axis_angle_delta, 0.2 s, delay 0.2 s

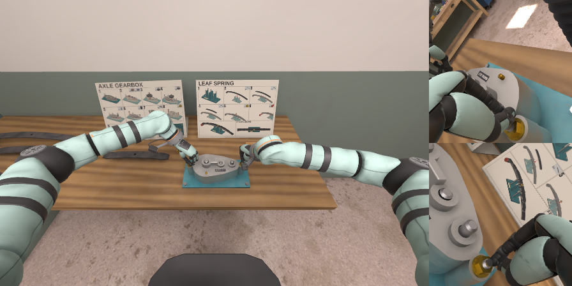R 494 -123 86, 1 0 -100, 95 30 1, 0, tips 8 48 97, 14 44 103, 6 38 53. L 485 97 87, 0 -1 -100, 29 96 -1, 0, tips 22 -44 99, 13 -48 106, 5 -36 60. Base. Head 0 41. Camera 125 -2 587, 69 0 -73, 0 -100 0

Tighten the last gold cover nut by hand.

right position: 0.0 0.1 0.1; thumb: 0.5 -0.5 0.2; index: 0.2 -0.8 -0.2; middle: 0.0 0.1 -0.2
left position: -0.1 0.1 0.0; rotation: 0.64 0.77 -0.02 0.1; thumb: -0.9 0.9 0.5; index: 0.0 0.0 0.0; middle: 0.0 0.0 0.3
base: 0.0 0.0 0.0
